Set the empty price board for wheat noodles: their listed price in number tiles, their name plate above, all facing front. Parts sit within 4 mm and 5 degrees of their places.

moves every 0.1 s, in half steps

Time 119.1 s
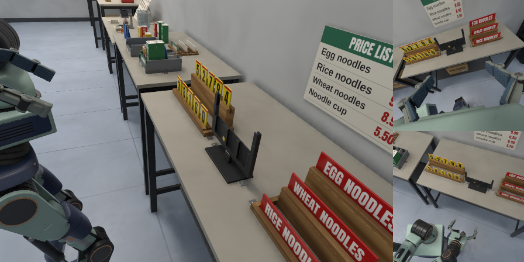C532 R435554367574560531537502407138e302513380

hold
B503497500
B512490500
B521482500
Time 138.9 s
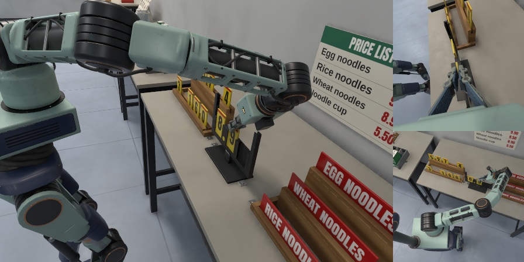C532 R536599418478575562594498535006e467527358

hold
hold
hold
hold
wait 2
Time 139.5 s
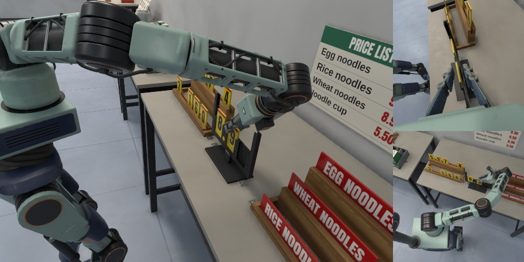C532 R536599418478575563594498535028e467527358

R497482505491500498500
R495462510484500494505
R490442522474500491500
R488434530470500488507
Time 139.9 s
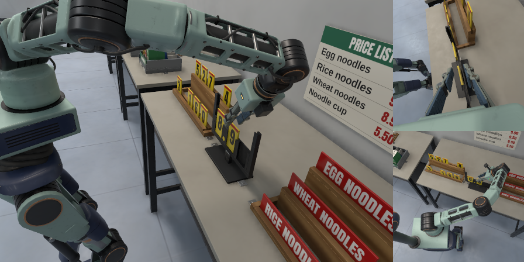C532 R534592420481582554594499535033e465516361

R485438544465500487500
R481448551463500486500
R476462563465500485500
R474476568465500487500
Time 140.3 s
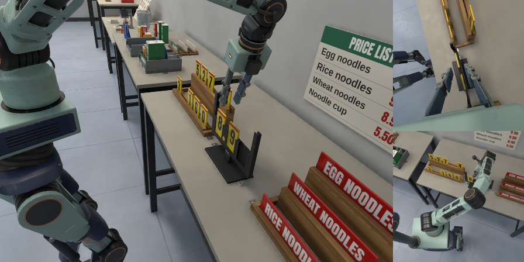C532 R530581431490595530593498535036e460495373

R471486579465500487500
R468494586465500487500
R466498585465500487500
R468500584465500487500
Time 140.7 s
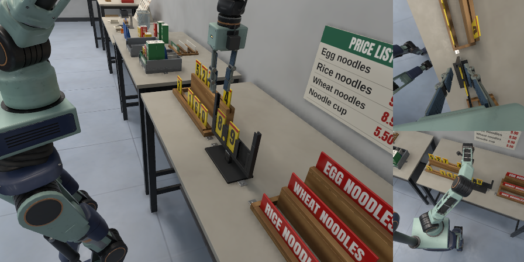C532 R523579449500600503593499536036e459483393

R468504584465500487500e510492601
R469508582465500485500e521512594
R473518572465500485500e531532587
R478528560465500487500e539548585
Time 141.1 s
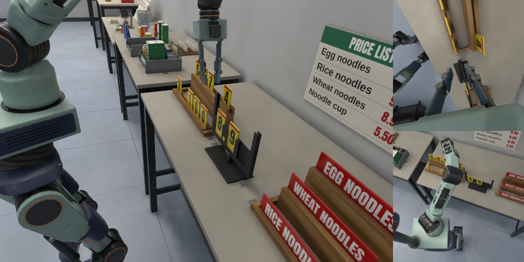C532 R516581467510597476593499536035e463485414

R483542549465500487500e540562582
R484554540465500487500e540574582
R489566528465500487500e539586578
R493572519467500487500e528584577
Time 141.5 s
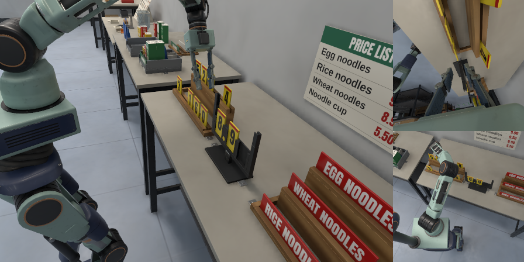C532 R512593475518585451594500535036e472502432

R496562509474500489500e512562563
R497544503483500492500e504542545
R500522500491500496500
R500506500498498499500
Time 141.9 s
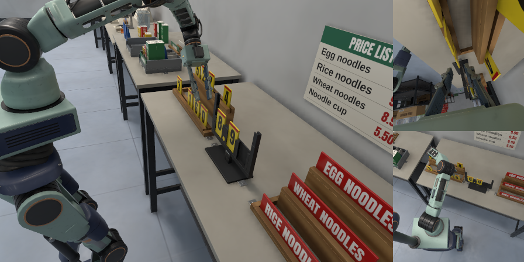C532 R512603477523576439594500535036e473512443

hold
hold
R503510495
R505524488e513518488
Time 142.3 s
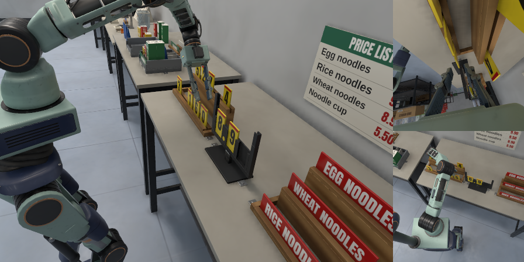C532 R512603476523576440593500536036e473512443

R507536481
R507540481500502500497
R504534484
R502526487
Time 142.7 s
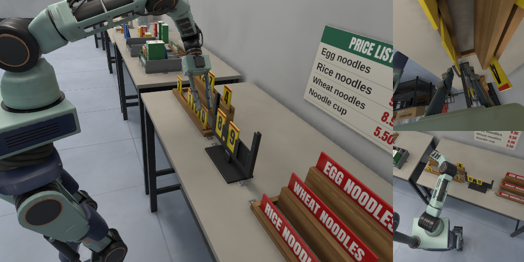C532 R513611473523576439594500535033e476517441

R502512493
hold
hold
R500500500502500499467
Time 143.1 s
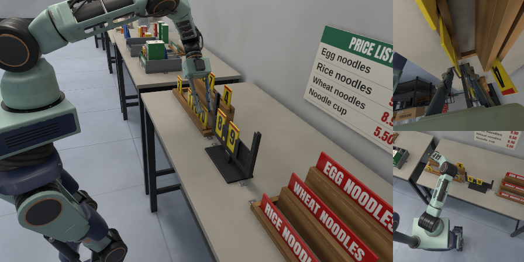C532 R514613472523576439594500535033e477517440

hold
hold
hold
hold
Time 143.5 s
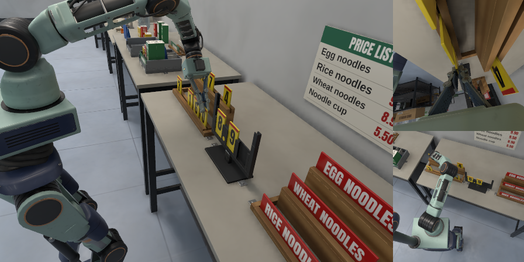C532 R514613472523577440594499535004e477517440

hold
hold
hold
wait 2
R500482500
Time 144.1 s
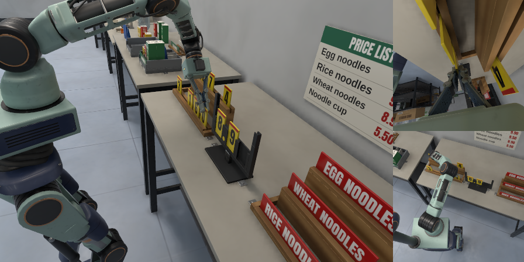C532 R514613472523577440594499535004e477517440

R500464500
R499444496
R493436490
R475444470
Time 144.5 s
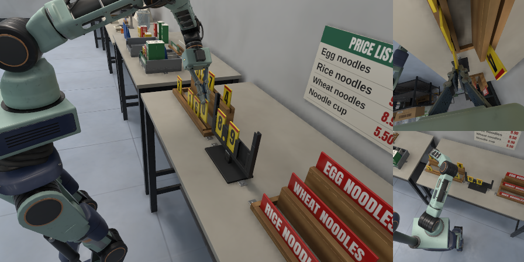C532 R513602471523577440594499535004e475510437

R461456444
R470468423
R486474408
R507478402
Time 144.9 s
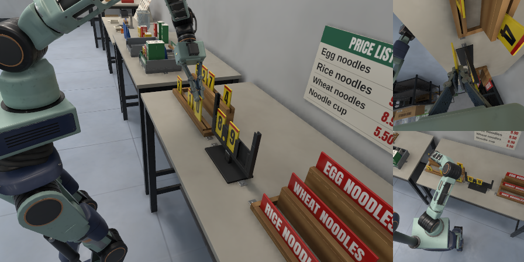C532 R507594455524577440593498535004e472498423

R524478402
R532478408
R536478407
R536478407
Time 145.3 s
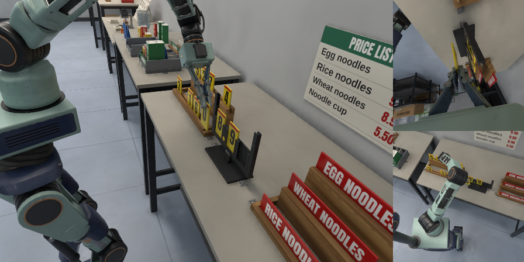C532 R513590434523577440594499535004e467491407

R538478406
R536478407
R536478409
R542478413
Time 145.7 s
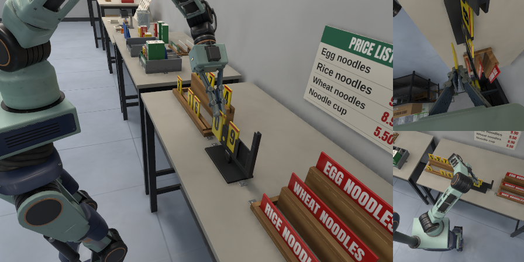C532 R521585414523577440594499535004e462486395

R550480421e484494467
R563488451e504510486
R570496482
R559502504
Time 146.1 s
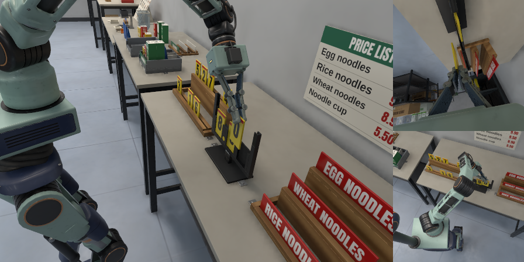C532 R534582402523577440594499535004e462488390

R541502511
R519500509
hold
hold
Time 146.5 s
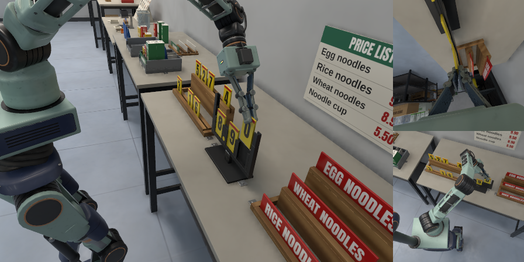C532 R540582404524576440594499535004e465491392

hold
R501508498500498500500
R503516495
R501520496
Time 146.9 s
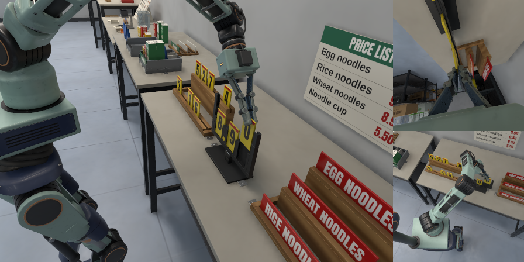C532 R540584403524576440593499536004e466492392

R500522500
R500534500e514524492
R501552498e522540481
R502556499e523540487
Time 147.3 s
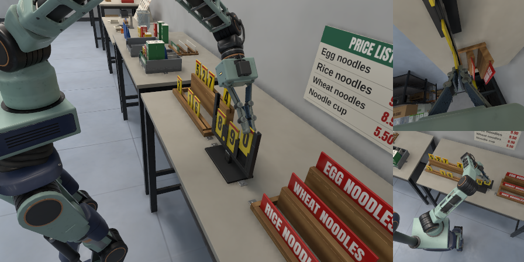C532 R540591403524576440593499536004e469497390

R500550500
R500538500
R500524500
R500510500
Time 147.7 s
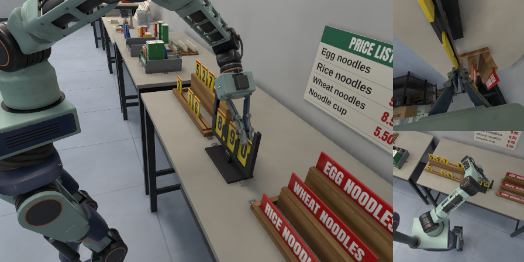C532 R540600403524576440593499536004e472502390

hold
hold
R500502500501500502522
hold
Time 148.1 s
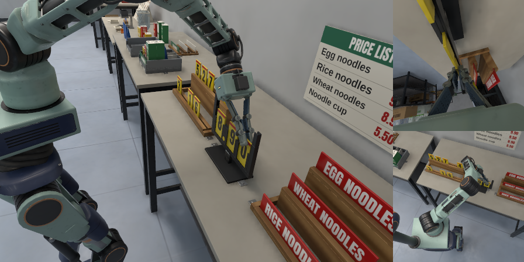C532 R540600403524576440593499536010e472503390

hold
hold
hold
hold
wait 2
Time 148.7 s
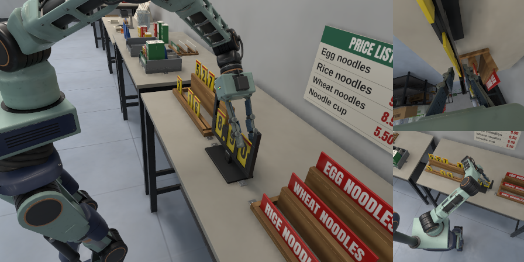C532 R540600403524576440593499536028e472503390

hold
R500480500
R500458500499500498504
R500430500498500499500
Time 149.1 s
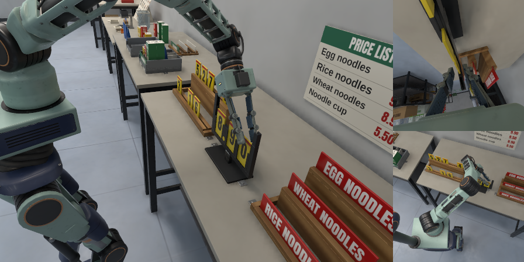C532 R540596403524576440593499536029e471500389

R501410498496500499507
R510402485496500499500
R524408466496500499500
R544434444496502499500
